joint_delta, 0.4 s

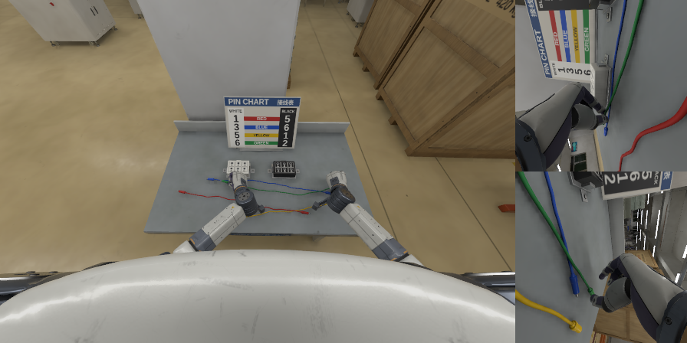R joints -4 35 -25 95 -28 -48 26, 500 -377 34, 24 -62 -74, 96 26 10, 22, tips 15 21 125, 15 72 125, 7 44 74, -10 40 66, -21 39 59. L joints 6 7 -45 84 -52 -67 28, 506 127 30, 30 68 -67, -94 32 -10, 0, tips 13 -39 126, 16 -54 126, 6 -44 68, -10 -41 60, -21 -40 54. Torso joints 853. Base. Head 0 58. Camera 119 0 750, 53 0 -85, 0 -100 0

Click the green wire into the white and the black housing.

R498496502498497499503497t500504500i500497500m500500500r500500500l500500500 L500500500500500500500500t503488497i501510497m500500500r500500500l501500499 B500500500 E499500
